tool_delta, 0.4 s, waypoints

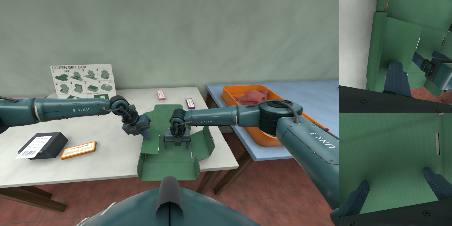R 37 525 332, 0 100 1, 100 0 1, 98. L -102 443 334, 40 92 1, 92 -40 1, 0. Base. Head 0 41. Camera 540, 0 66 75, 100 0 0

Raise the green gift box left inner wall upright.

R499501513500500500501 L500520454516500500500 B500500500
